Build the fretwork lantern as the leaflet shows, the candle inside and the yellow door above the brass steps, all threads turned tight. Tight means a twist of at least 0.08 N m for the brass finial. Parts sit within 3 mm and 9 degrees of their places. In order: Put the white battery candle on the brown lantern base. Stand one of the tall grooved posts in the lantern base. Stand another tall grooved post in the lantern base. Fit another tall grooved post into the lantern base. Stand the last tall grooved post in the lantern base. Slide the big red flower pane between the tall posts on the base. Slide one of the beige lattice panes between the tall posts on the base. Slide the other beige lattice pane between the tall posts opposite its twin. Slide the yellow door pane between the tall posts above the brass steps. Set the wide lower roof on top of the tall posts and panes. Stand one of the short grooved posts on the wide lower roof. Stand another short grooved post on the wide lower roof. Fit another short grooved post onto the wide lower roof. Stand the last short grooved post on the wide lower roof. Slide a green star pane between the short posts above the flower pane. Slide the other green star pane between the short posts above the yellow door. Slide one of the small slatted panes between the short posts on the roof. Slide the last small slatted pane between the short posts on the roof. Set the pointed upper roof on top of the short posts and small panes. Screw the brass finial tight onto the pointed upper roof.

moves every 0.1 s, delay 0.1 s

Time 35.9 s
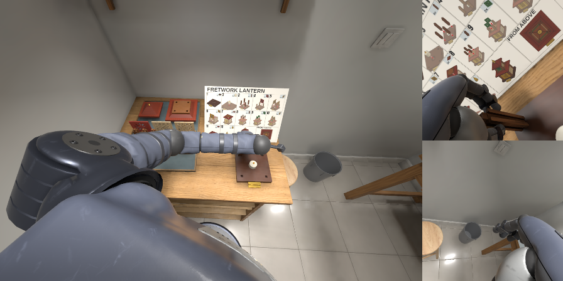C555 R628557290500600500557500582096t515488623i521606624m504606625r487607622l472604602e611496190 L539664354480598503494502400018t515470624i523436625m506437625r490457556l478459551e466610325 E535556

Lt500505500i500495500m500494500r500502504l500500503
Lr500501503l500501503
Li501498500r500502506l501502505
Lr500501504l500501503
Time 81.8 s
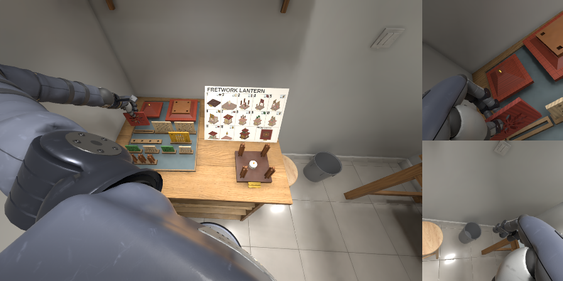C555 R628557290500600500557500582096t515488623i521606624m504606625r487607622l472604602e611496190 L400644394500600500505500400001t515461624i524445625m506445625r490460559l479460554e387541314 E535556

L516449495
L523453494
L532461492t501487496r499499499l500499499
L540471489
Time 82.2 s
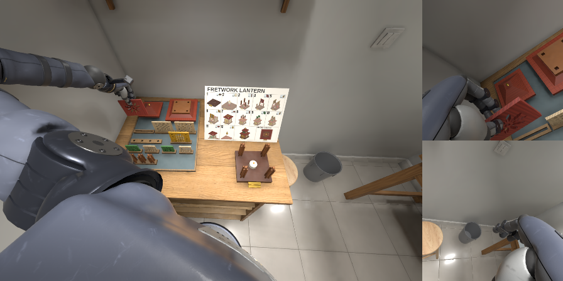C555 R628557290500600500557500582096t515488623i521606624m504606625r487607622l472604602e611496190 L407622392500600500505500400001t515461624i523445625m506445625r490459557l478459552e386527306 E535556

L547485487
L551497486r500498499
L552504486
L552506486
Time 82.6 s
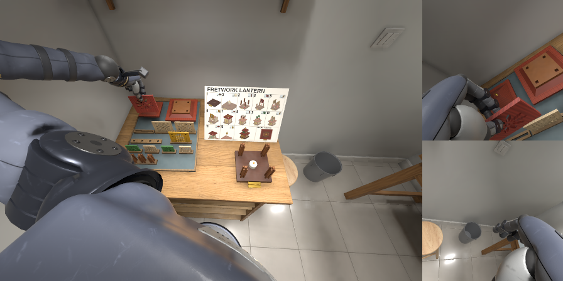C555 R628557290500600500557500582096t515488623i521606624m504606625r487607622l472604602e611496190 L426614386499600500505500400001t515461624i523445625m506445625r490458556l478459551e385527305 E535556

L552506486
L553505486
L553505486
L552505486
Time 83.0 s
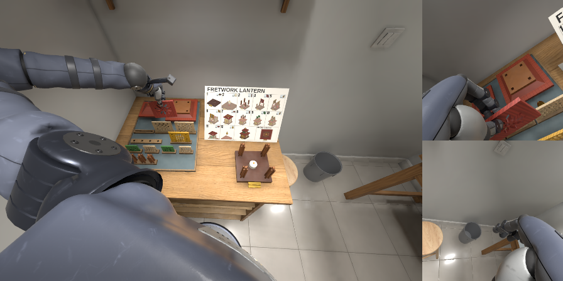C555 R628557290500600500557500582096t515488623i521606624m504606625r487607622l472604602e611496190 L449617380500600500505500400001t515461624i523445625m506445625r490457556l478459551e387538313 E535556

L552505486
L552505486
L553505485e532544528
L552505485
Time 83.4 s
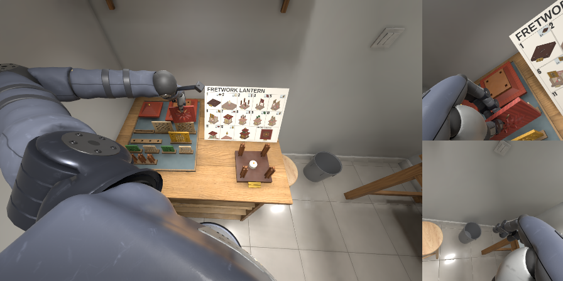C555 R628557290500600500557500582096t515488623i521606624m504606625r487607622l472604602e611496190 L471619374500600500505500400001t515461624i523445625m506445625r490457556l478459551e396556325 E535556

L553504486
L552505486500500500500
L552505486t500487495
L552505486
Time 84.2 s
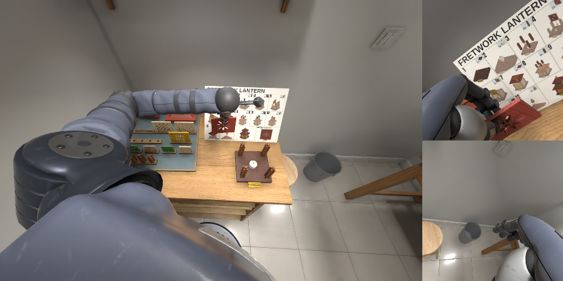C555 R628557290500600500557500582096t515488623i521606624m504606625r487607622l472604602e611496190 L516624362500600500505500400001t514461624i523445625m506445625r490457556l478459551e437585341 E535556

L552505486
L552505486
L549508487501500499500e549505494
L544511488i499506498m500508496e542503493
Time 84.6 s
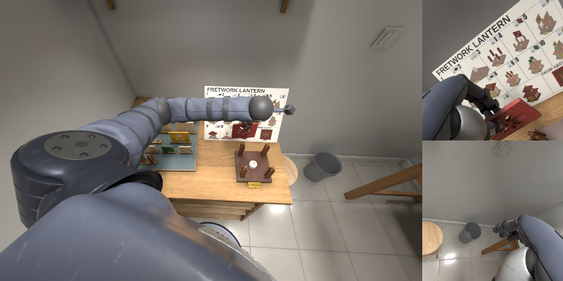C555 R628557290500600500557500582096t515488623i521606624m504606625r487607622l472604602e611496190 L539626356499600499505499400001t514461624i523445625m506445625r490457556l478459551e461591341 E535556

L531513492
L516514495
L505510498
hold
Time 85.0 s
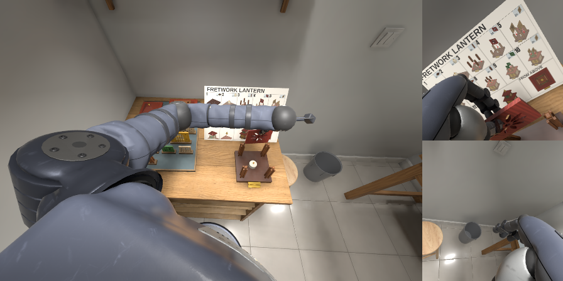C555 R628557290500600500557500582096t515488623i521606624m504606625r487607622l472604602e611496190 L553631353500600500505500400001t514461624i523445625m506445625r490457556l478459551e474592338 E535556

hold
hold
L501502501500503501500
L501504501500506501500
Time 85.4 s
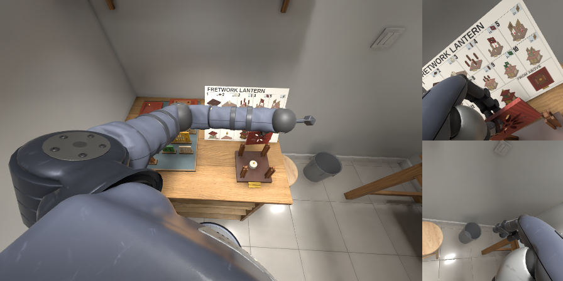C555 R628557290500600500557500582096t515488623i521606624m504606625r487607622l472604602e611496190 L553632352500600500505500400001t514461624i523445625m506445625r490457556l478459551e475593337 E535556

L500506501500506501500
L500508501500504501500
L500510500
L500510499
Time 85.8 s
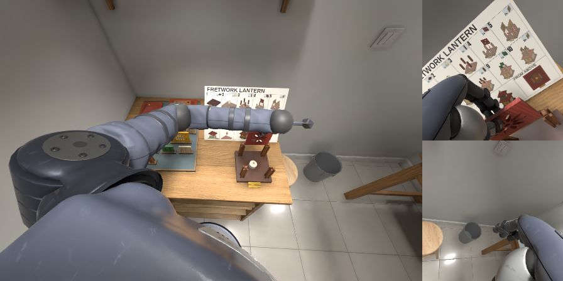C555 R628557290500600500557500582096t515488623i521606624m504606625r487607622l472604602e611496190 L554635353499600500497500400001t514461624i523445625m506445625r490457556l478459551e473593338 E535556

L500507500
hold
Lt500488496
hold
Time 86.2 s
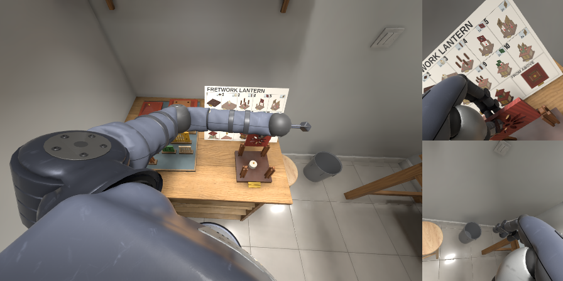C555 R628557290500600500557500582096t515488623i521606624m504606625r487607622l472604602e611496190 L553638353498600500497500400001t514461624i523445625m506445625r490457556l478459551e473594337 E535556

L500501500
L500510500
L500522500501500501500
L500533500e500509493
L500539499e500510492
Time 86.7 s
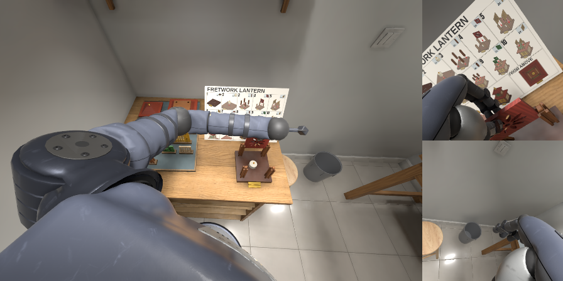C555 R628557290500600500557500582096t515488623i521606624m504606625r487607622l472604602e611496190 L554644353498600501497501400001t514461624i523445625m506445625r490457556l478459551e473596336 E535556

L500536499
L500529499
L500520500
L499514500
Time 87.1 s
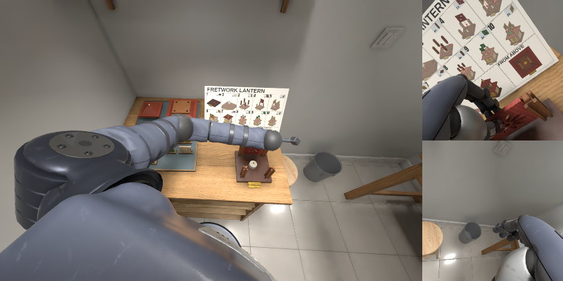C555 R628557290500600500557500582096t515488623i521606624m504606625r487607622l472604602e611496190 L554659353497600501497501400001t514461624i523445625m506445625r490457556l478459551e474600332 E535556

L500506500
hold
L500500500m499509495
hold
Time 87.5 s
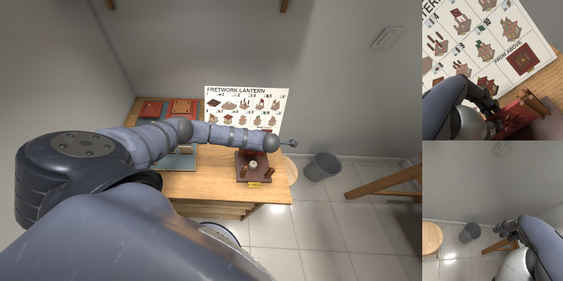C555 R628557290500600500557500582096t515488623i521606624m504606625r487607622l472604602e611496190 L554661353498600501497501400001t514461624i523445625m506445625r490457556l478459551e474601331 E535556

Lt500491497i500504498m499507496
Lt500497499i500501499m500502499
Lt500501500i500499500m501499500
Lt500502500i499498500m501498500
Lt500503500i500497500m500497500
Lt500504500i500496500m500496500
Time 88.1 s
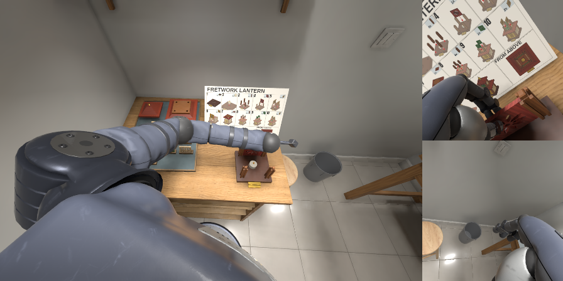C555 R628557290500600500557500582096t515488623i521606624m504606625r487607622l472604602e611496190 L554661353498600501497501400005t514464624i523444625m507444625r490457556l478459551e474601331 E535556

Lt500504500i500495500m500495500r500502503l500501501
Lr500501503l501502505
Lt501502500r500502506l500501504
Lr500501503
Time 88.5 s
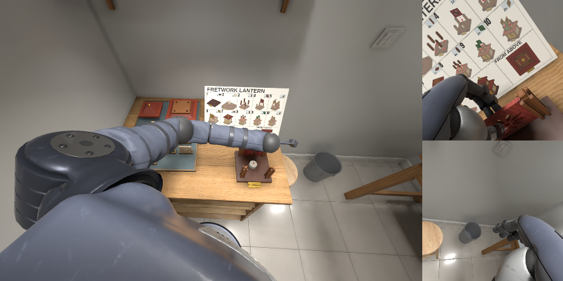C555 R628557290500600500557500582096t515488623i521606624m504606625r487607622l472604602e611496190 L554661353498600501497501400014t514468624i523438625m507439625r490458558l478460553e474601331 E535556

L500498500r500500502l500500502
L500489500r500500502
L499479500t500503500i501497500m500497500l501500502
L496474501r500500502
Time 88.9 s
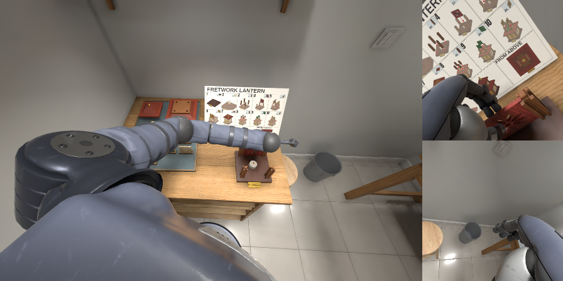C555 R628557290500600500557500582096t515488623i521606624m504606625r487607622l472604602e611496190 L554659353498600501497501400016t515469624i523438625m507438625r490459562l478460557e473601331 E535556

L490474504r500500502l501500502e491489511
L477480508500500501500r500500502
L463488512499499502500
L453495516499499502500r500501501l500501501
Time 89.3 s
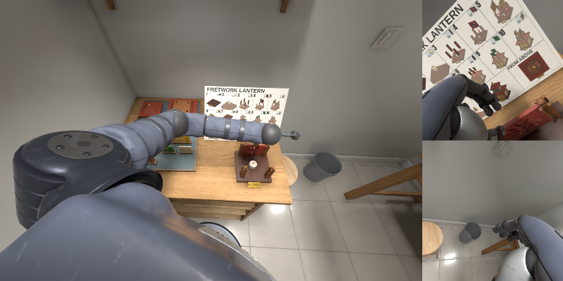C555 R628557290500600500557500582096t515488623i521606624m504606625r487607622l472604602e611496190 L549649355497600502497501400021t515471624i524435625m507435625r490459565l479460559e468597336 E535556

L449499517500499502500r500501501e454491508
L448501517500499502500e454489506
L449501517500499502500e455487503
L450501517500499503500
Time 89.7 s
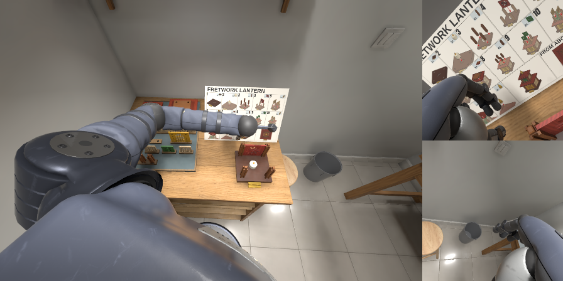C555 R628557290500600500557500582096t515488623i521606624m504606625r487607622l472604602e612496190 L528648361494600501498501400021t515471624i524435625m507435625r490460566l478461560e449593339 E535556

L450501517500499503500
L449501517499499502500
L449501517499499502500
L449501517500499502500e462477494
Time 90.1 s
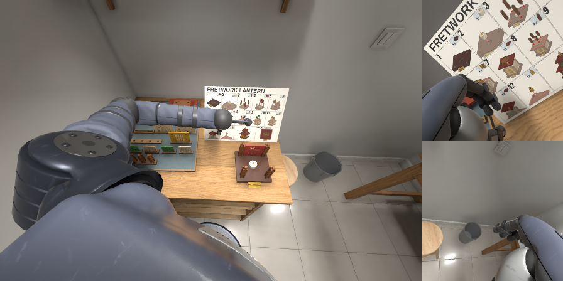C555 R628557290500600500557500582096t515488623i521606624m504606625r487607622l472604602e611496190 L506648369491600500500500400021t515471624i524435625m507435625r490460566l478461560e430587338 E535556

L449501517500499502500
L449501517500499502500
L449501516500499503500
L449501517500499503500
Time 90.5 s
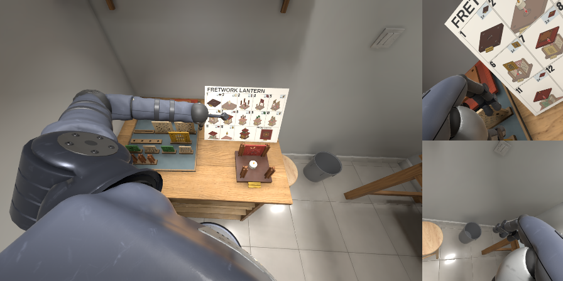C555 R628557290500600500557500582096t515488623i521606624m504606625r487607622l472604602e611496190 L484649376488599500501500400021t515471624i524435625m507435625r490460566l478461560e414577334 E535556

L449501517500499502500
L449501517500499502500
L449502517500499502500
L450501517500499502500
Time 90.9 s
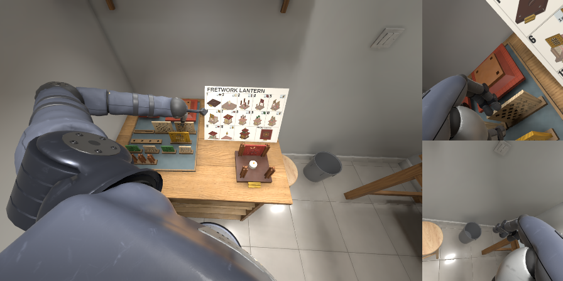C555 R628557290500600500557500582096t515488623i521606624m504606625r487607622l472604602e611496190 L461649383484599500503500400021t515471624i524435625m507435625r490460566l478461560e402567329 E535556

L450502517500499502500
L452506516500498502500
L457510514500499502500
L471514509
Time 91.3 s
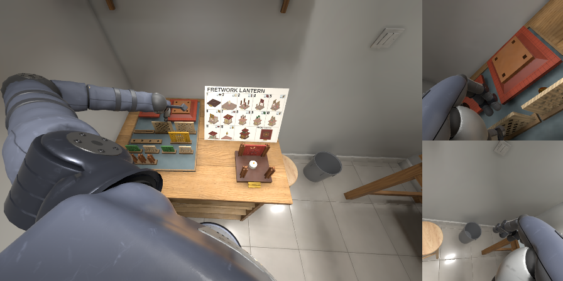C555 R628557290500600500557500582096t515488623i521606624m504606625r487607622l472604602e611496190 L440651391482598499504500400021t515471624i524435625m507435625r490460566l478461560e396559325 E535556

L484515505500500501500
L494510502
hold
hold
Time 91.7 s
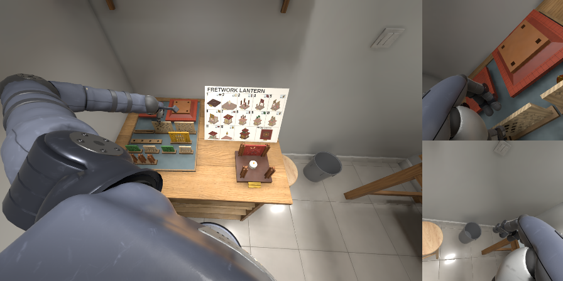C555 R628557290500600500557500582096t515488623i521606624m504606625r487607622l472604602e612496190 L431656393480598499505500400021t515471624i524435625m507435625r490460566l478461560e396560324 E535556

hold
L501509499
L501518499
L501520499
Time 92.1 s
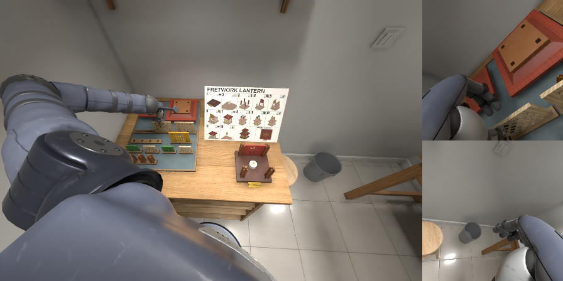C555 R628557290500600500557500582096t515488623i521606624m504606625r487607622l472604602e611496190 L431658394480598499505500400021t515471624i524435625m507435625r490460566l478461560e396561325 E535556

L500517500
L500510499
L500503499
hold
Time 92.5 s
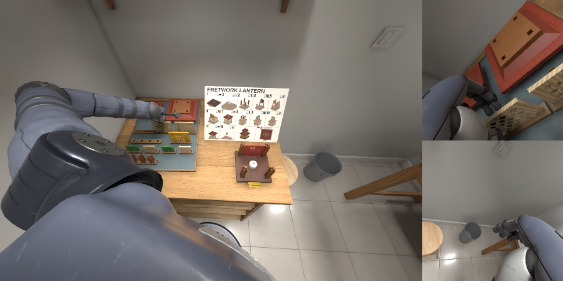C555 R628557290500600500557500582096t515488623i521606624m504606625r487607622l472604602e611496190 L431665393480598499505500400021t515471624i524435625m507435625r490460566l478461560e398565325 E535556

L500500500t500496500i500503500m500503500
Lt500495500i500504500m500504500
Lm500504500
Lt500496500i500504500m500504500
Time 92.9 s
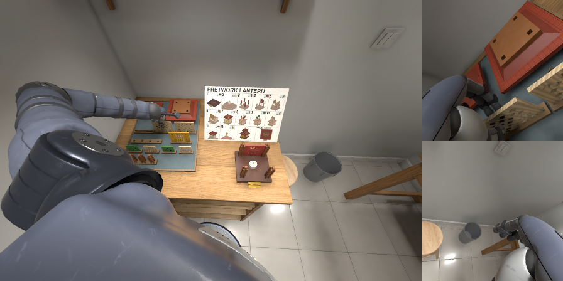C555 R628557290500600500557500582096t515488623i521606624m504606625r487607622l472604602e611496190 L431665393480598499505500400016t515468624i524437625m507438625r490460566l478461560e398565325 E535556

Lt500496500i500504500m500504500
Lt500496500i500504500m500504500
Lt500496500i500504500m500504500
Lt500496500i500504500m500504500
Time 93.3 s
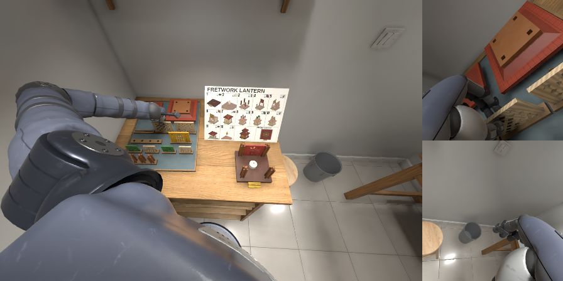C555 R628557290500600500557500582096t515488623i521606624m504606625r487607622l472604602e611496190 L431665393480598499505500400006t515464624i524442625m507442625r490460566l478461560e398565325 E535556

Lt500501500i500504500m499500500
hold
Lt501493498i499501499m500503499r500500499l500500499
Lt501486496i498503499m500506498r500500497l501499498
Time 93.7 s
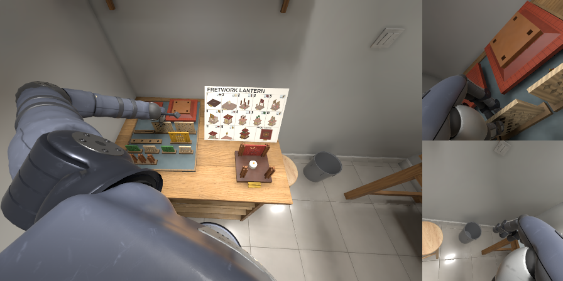C555 R628557290500600500557500582096t515488623i521606624m504606625r487607622l472604602e611496190 L431665393480598499505500400005t515464625i524446626m506444625r490460566l478461560e398565325 E535556

L500499500t501483494i498505498m500507497l501499497
L500493500t501485495r500500497
L500484500i499507497m499508496r500500497l501500497
L500475500r500500497
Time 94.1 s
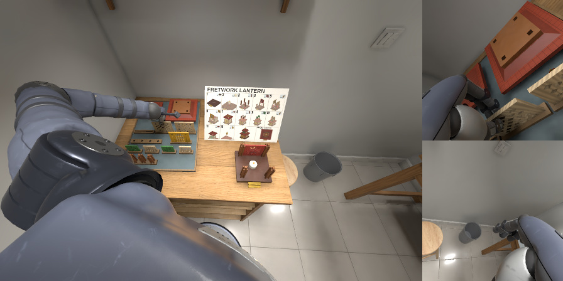C555 R628557290500600500557500582096t515488623i521606624m504606625r487607622l472604602e611496190 L431664393480598499505500400001t515461624i523445625m507444625r490460563l479460557e397565325 E535556

L500467499r500500497l500500498
L502458499r500500497l500500498
L503450498500501500500
L506447496500502500500r500499498l500499498
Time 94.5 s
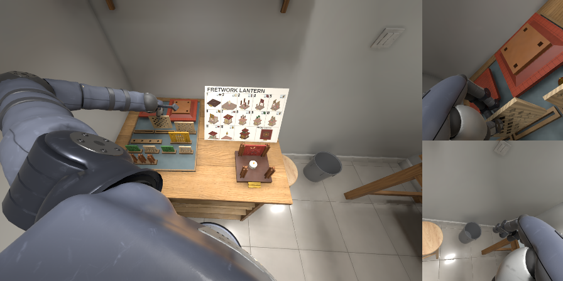C555 R628557290500600500557500582096t515488623i521606624m504606625r487607622l472604602e611496190 L432650393480598499505500400001t515461624i524445625m506445625r490460559l479460554e394556323 E535556

L509448494499504500500
L516455490499507500500
L522464487500510500500r499499499l500499499
L529480483500513500500
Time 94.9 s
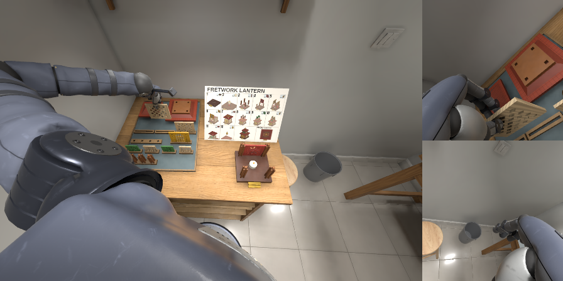C555 R628557290500600500557500582096t515488623i521606624m504606625r487607622l472604602e611496190 L436628390480598501498500400001t515461624i524445625m506445625r490459557l479459552e390545318 E535556

L535493480500515500500
L540500477499517500500r500499499
L542502476499518500500
L543502475500518499500
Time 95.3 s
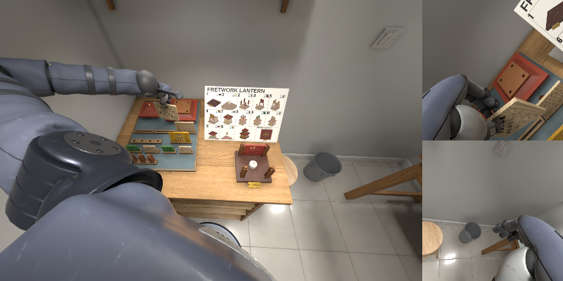C555 R628557290500600500557500582096t515488623i521606624m504606625r487607622l472604602e611496190 L450623382480598505477500403001t515461624i524445625m506445625r490458556l478459551e389544318 E535556

L543502475500519499500
L543502476500519500500
L543502476500519500500
L544502477500518500500
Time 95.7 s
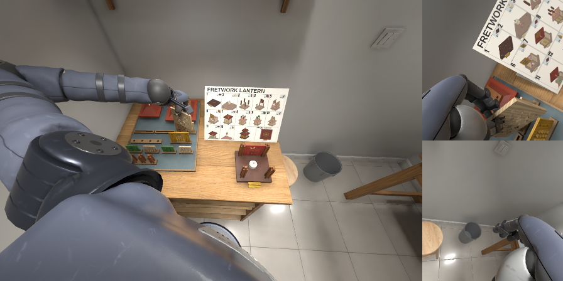C555 R628557290500600500557500582096t515488623i521606624m504606625r487607622l472604602e611496190 L469624372482598510451500413001t515461624i524445625m506445625r490458556l478459551e392551322 E535556

L544502477500518500500e515521515
L544502477499519499500e519519516
L544502477499519499500
L543503477500519500500
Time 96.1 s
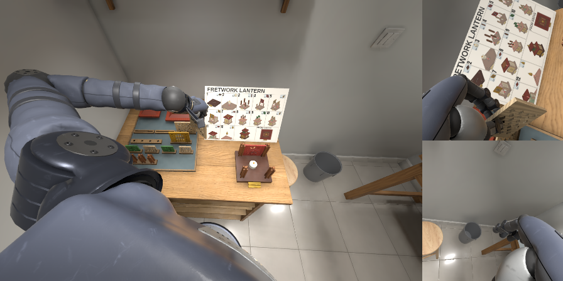C555 R628557290500600500557500582096t515488623i521606624m504606625r487607622l472604602e611496190 L488625362486598514429500430001t515461624i524445625m506445625r490458556l478459551e399560328 E535556

L543502478500518500500
L543502478500518500500
L544502478500519499500
L544502478500519499500
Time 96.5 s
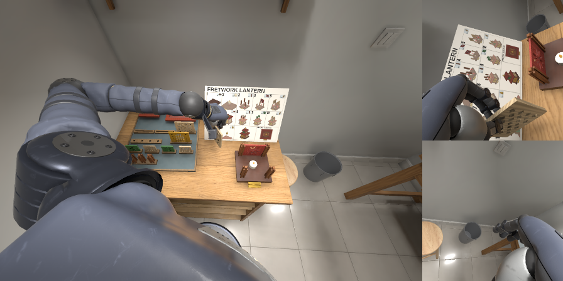C555 R628557290500600500557500582096t515488623i521606624m504606625r487607622l472604602e611496190 L507626352490598517412500452001t515461624i524445625m506445625r490458556l478459551e410570334 E535556

L544501479500518500500
L543502479500518500500
L540502481500517500500
L533503484500514500500e529507508
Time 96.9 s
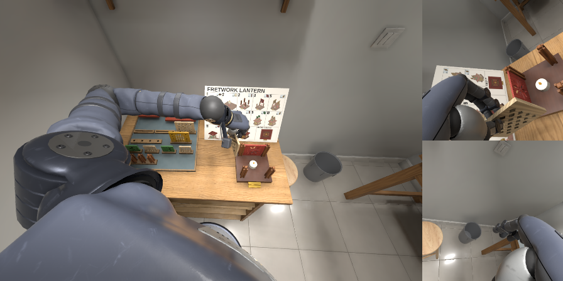C555 R628557290500600500557500582096t515488623i521606624m504606625r487607622l472604602e611496190 L526627343495598520402500478001t515461624i524445625m506445625r490458556l478459551e425579340 E535556

L525505487500511499500
L515510492500507499500
L507515496
L502511499
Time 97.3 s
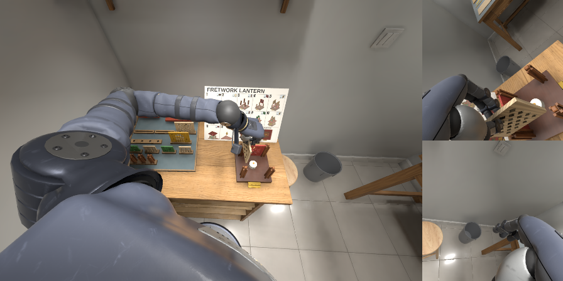C555 R628558290500600500557500582096t515488623i521606624m504606625r487607622l472604602e611496190 L537630338499598520400500495001t515461624i524445625m506445625r490458556l478459551e435582342 E535556

hold
hold
hold
L499502500500502500500
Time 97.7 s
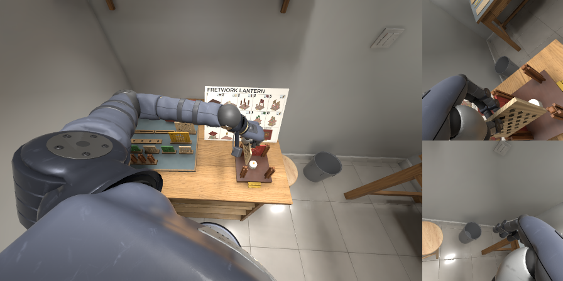C555 R628558290500600500557500582096t515488623i521606624m504606625r487607622l472604602e611496190 L538633338499598520400500495001t515461624i524445625m506445625r490458556l478459551e436584341 E535556

L499505501500504499500
L499507501
L499509500500501500500
L500510500
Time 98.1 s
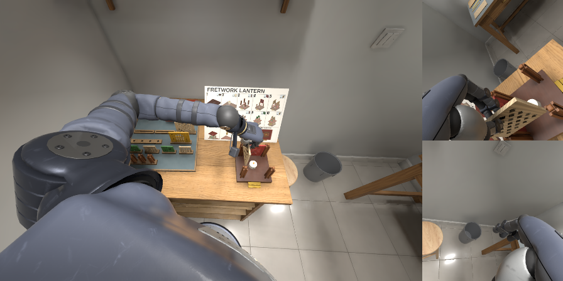C555 R628558290500600500557500582096t515488623i521606624m504606625r487607622l472604602e611496190 L538635338501598520400501499001t515461624i524445625m506445625r490458556l478459551e435584341 E535556

L500509500
L500505499
hold
hold
